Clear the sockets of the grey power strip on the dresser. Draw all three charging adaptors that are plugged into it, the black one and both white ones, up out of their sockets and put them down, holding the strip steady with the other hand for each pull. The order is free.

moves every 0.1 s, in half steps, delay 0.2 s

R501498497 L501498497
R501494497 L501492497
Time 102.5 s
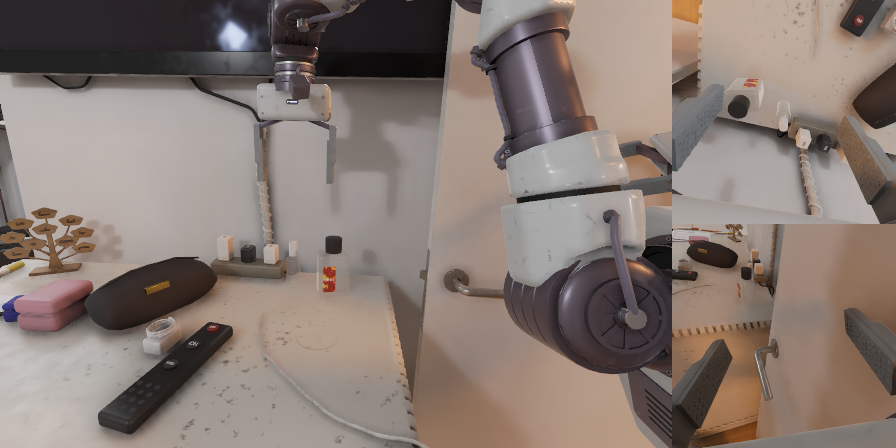C515 R605510391414529541529461587104e729491353 L484515390500600500400500507104e538448346

R501480497e501484502 L501480497e498482501
R501462497e501466502 L501462497e499464503
R501446497e501452502 L501448497e499452503
R503448496e500452500 L503448496e498452501
R501456497e499456503 L501456497e501454506
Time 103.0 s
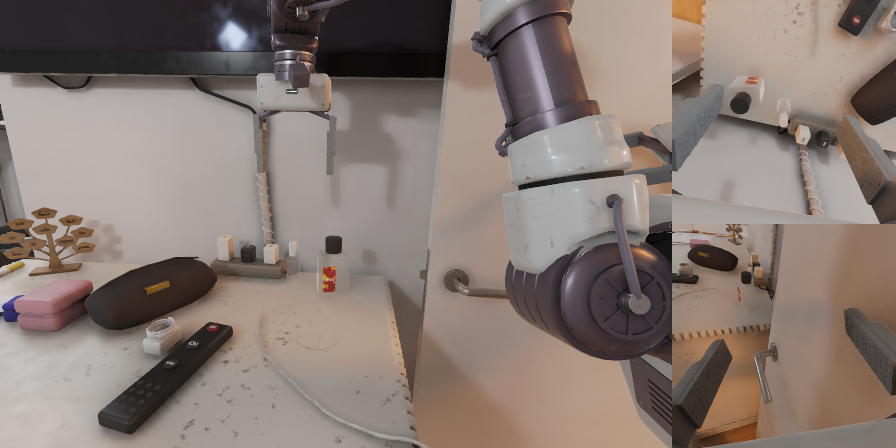C515 R605505391414529541529461588104e729488353 L484510390500600500400500507104e538445345

R501474497e500472504 L501474497e502470508
hold
hold
hold
hold
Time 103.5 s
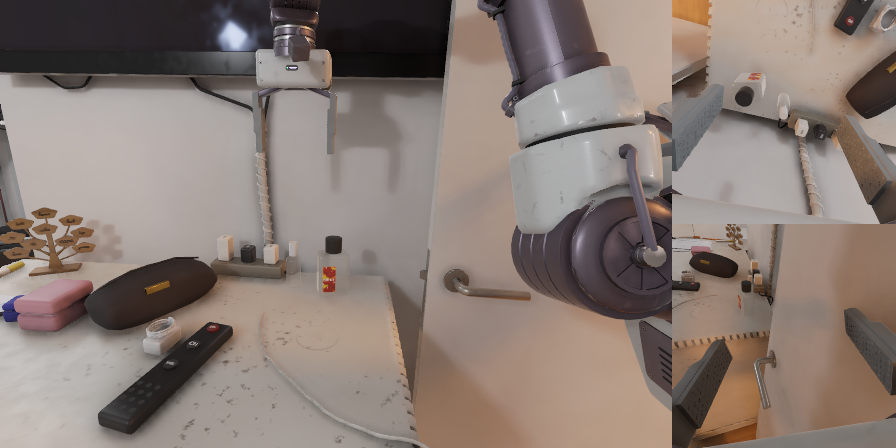C515 R605498391414529541529461588104e729479353 L484503390500600500400500507104e538436346

L500498496500502500494
R501498488499496498500 L501504502503510501500
R503498480495494496500 L499512510503520501481
R503500467492488493500 L498522522505536502500
R502504458488482491500 L495532528505552502481
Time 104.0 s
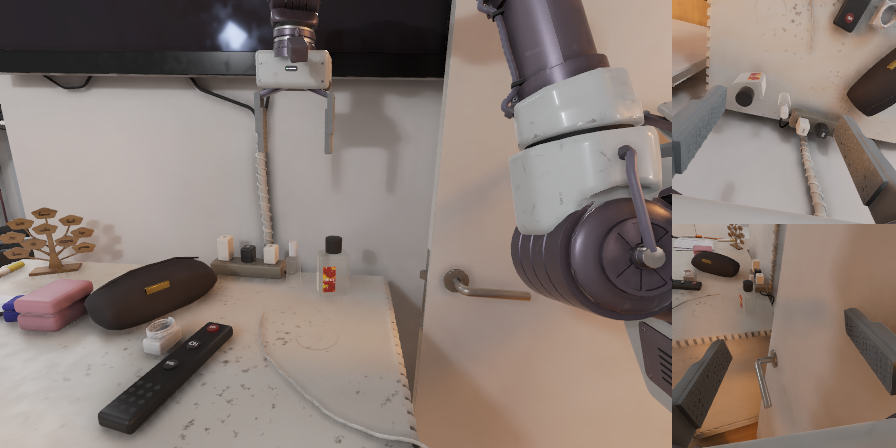C515 R605498390414530541528461588104e729479353 L483503390500600500400500509098e538436346

R499516451484476491500 L491542534508566502500
R497530447479472495500 L489548535509578504482
R492546452474470503500 L487550534510582506500
R491556457471470509500 L489550531511584508488
R487560464471472513500e506566537 L489544526511582508500
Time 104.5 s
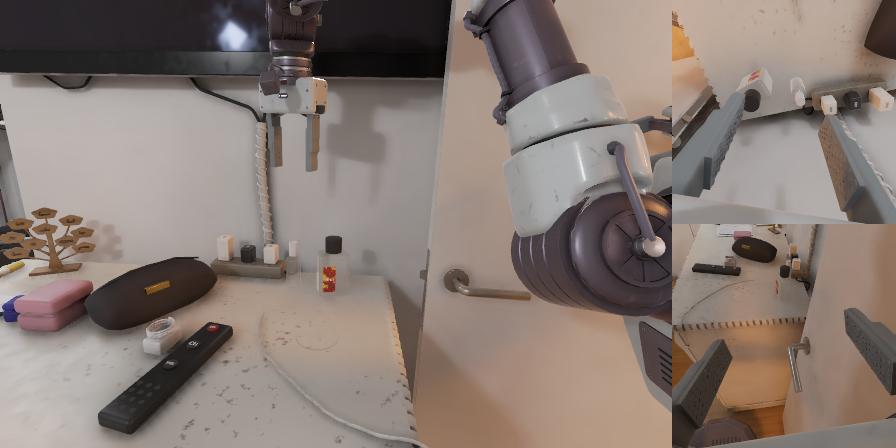C515 R605501381411539523511470595104e731481352 L482512398500600506415497552066e537440356

R486560465471474518500e505574538 L492540523511582508489
R484560466471478522500e500582538 L490536519511582508500
R484558466469480526500e498592538 L492538518511584508494
R482552471470486528500 L493534520512584509500e482520521
R482548475469490530500 L494530519513582511500e483518516
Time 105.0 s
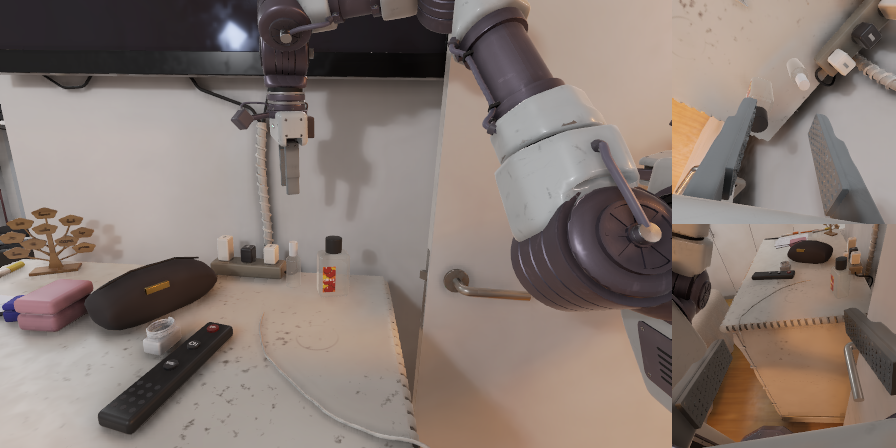C515 R601517371404527491490497599104e732497360 L479524405501599515476486596045e535447366

R484544479470496532500 L497526515513582511500e482510505
R485542481470500532500 L498522513514582513500e480512506
R483542484470504530500 L499522512514582513500e477510503
R482542487469506530500 L499522512514582513497e473512501
R479542495469512528500 L500522513514582513500e470516503
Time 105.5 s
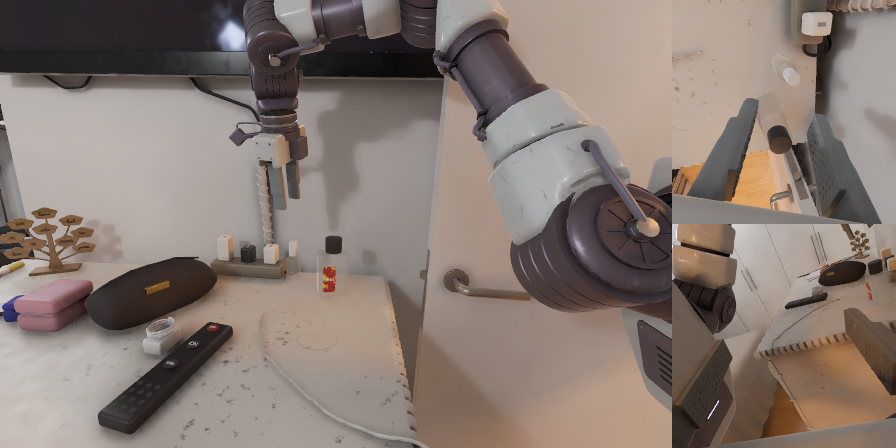C515 R597528367402498483482518597104e731521367 L477531410506597523544477587044e531450369

R478544498469516526500 L500520513514582513500e467514497
R475546500467518522500 L503516514517582514500e472512499
R473550501466518521500 L504512512519580515500e472506490
R465556503467522518500 L505510509522580515500e474508494
R458560507466524514500 L506508508523580517500e472506486
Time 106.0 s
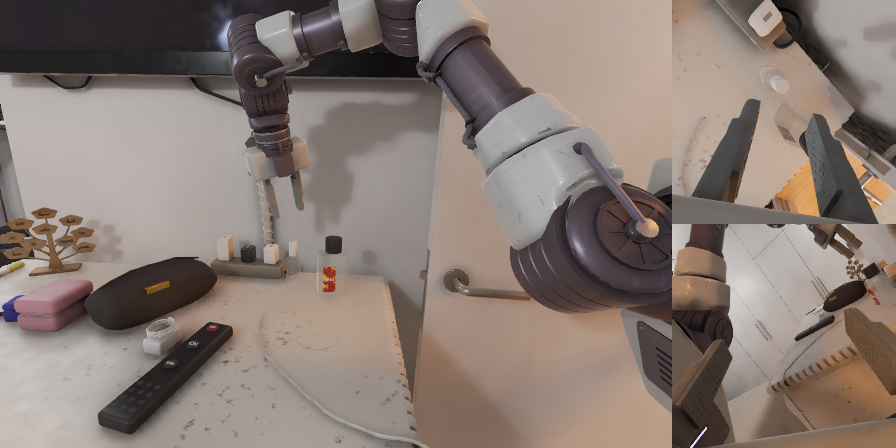C515 R591539366404474497487540591104e724548366 L477536414513595528591477535041e524453369

R445560507470522507500 L506508508523580517500e470510491
R434560508472518503500 L506508508522580515500e466512487
R422554508478514501500 L506510508522580515500e463516490
R421544509483512498500 L506512508519574515500e465514489
R430532506487508498500 L508526507516554512500e476518502
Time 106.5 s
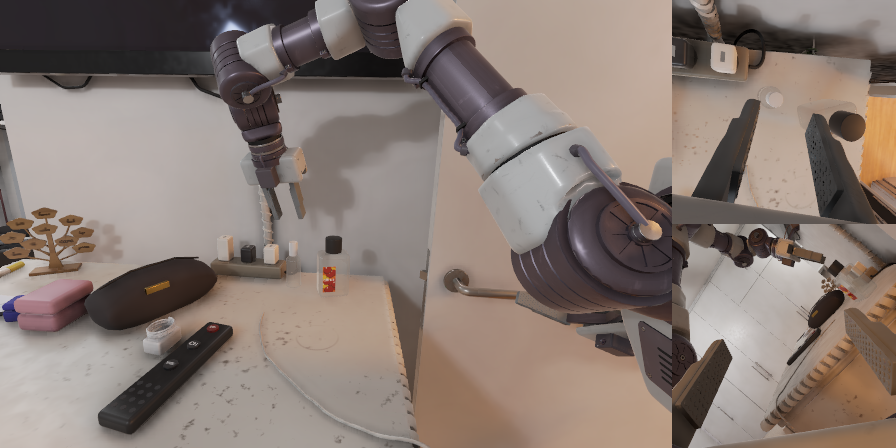C515 R578554368408468521497562579104e709575361 L478539416522591534594489467041e517455366

R446520504492506498500 L510540506508532507500
R465512503 L511542503
R480504501496502497500 L508532502501504502500
L504518500
R498500496
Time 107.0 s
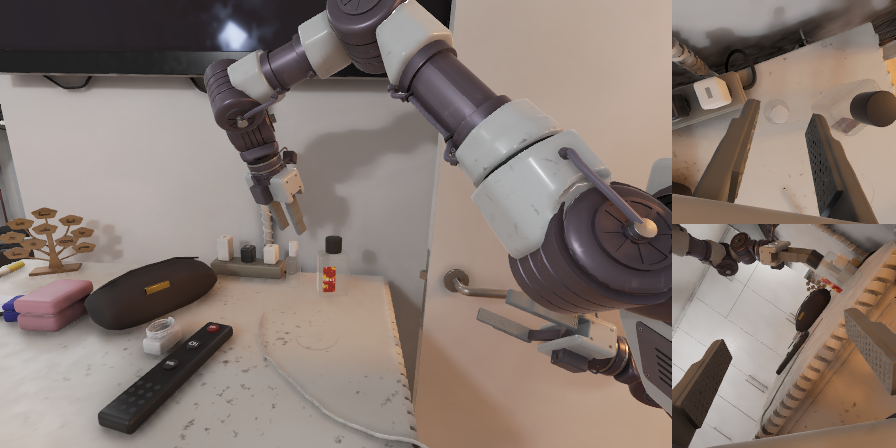C515 R564560370409472529502568574104e691587360 L480547419528590533578499437041e512459367

hold
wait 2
R504498498
hold
L504496495
L504494495
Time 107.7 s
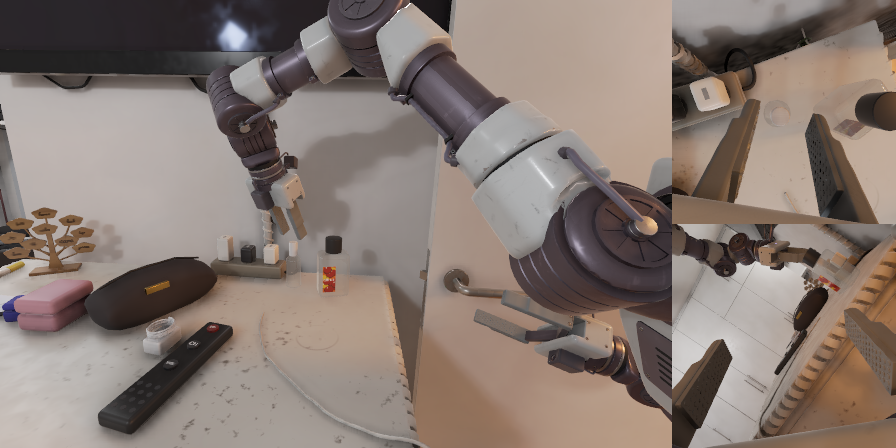C515 R563560370408473529503569573104e689588360 L480549419527590534578500437041e512460369

hold
hold
hold
L504512500
L505528504502500499495
L506540506
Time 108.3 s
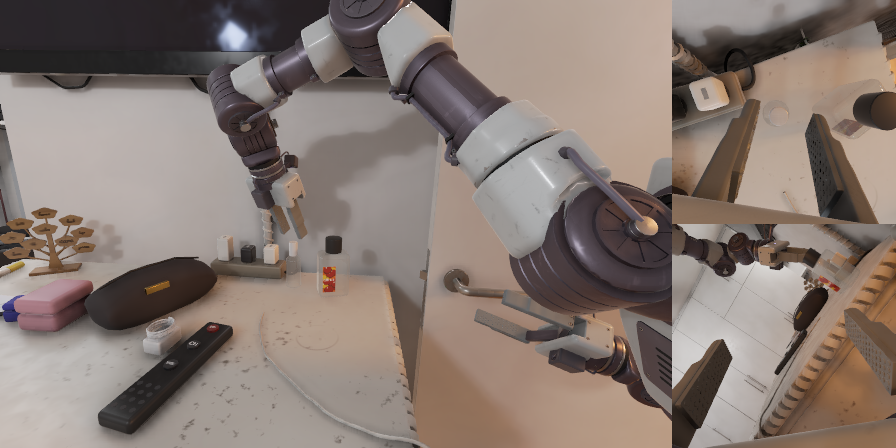C515 R563560370408473529503569573104e690588360 L480548419527590534578500437041e512460369

L505542504500500500493
L503536501500500500500
L504530498
L503516496
hold
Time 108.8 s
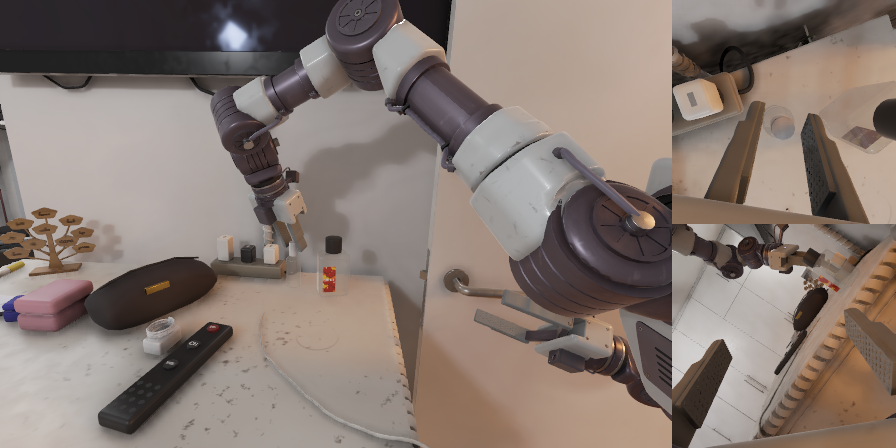C515 R563560370408473529503569573104e690588360 L481556420528590534578500437033e511465373

hold
L504496498500500500482
hold
hold
L501498497
